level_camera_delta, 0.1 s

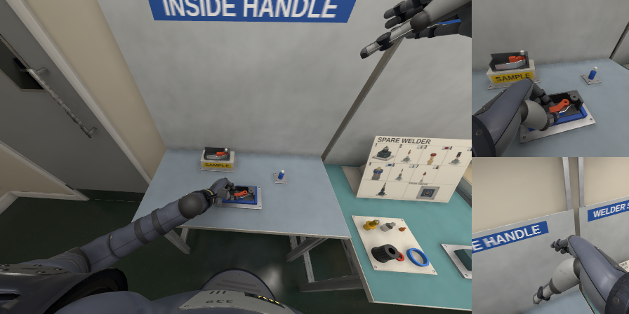R 245 61 332, -51 59 63, 61 -26 75, 96, tips 15 -12 123, 21 106 124, 4 106 125, -13 107 122, -28 104 102. L -1 588 315, 62 79 4, 1 5 -100, 3, tips 16 -33 124, 16 -57 125, 7 -44 66, -10 -42 59, -22 -41 53. Base. Head 7 49. Camera 649, 0 75 66, 100 0 0

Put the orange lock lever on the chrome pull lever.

R501500500 L510501501500500500497t500495499i500505499m500500500r500500500l500500499 B500500500
